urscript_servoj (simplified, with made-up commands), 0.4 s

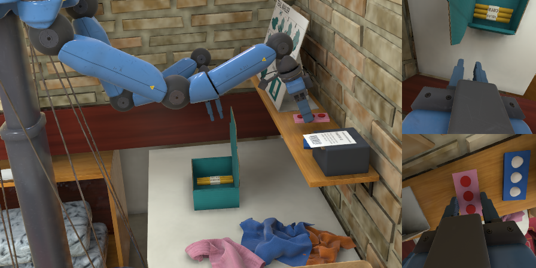R joints -6 52 64 -4 -95 10, 767 -154 349, 36 -3 -93, -9 -100 0, 49. L joints 8 10 109 12 -108 -94, 516 231 202, 20 -17 -96, -98 0 -21, 24. Torso joints 745. Base. Camera 445 -1567 946, 0 91 -41, 100 -3 -6
right: servoj([-0.1115, 0.9055, 1.1105, -0.0709, -1.6561, 0.1804])
right: rq_move(123)
left: servoj([0.1355, 0.1688, 1.9007, 0.2086, -1.8800, -1.6390])
left: rq_move(189)
set_torso([0.745])
set_base([0.000, 0.000, 0.0000])

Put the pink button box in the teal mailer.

right: servoj([-0.1407, 0.6016, 1.6882, -0.1197, -1.7927, 0.1705])
right: rq_move(135)
left: servoj([0.1360, 0.1684, 1.9015, 0.2087, -1.8801, -1.6394])
set_base([0.000, 0.000, -0.0002])
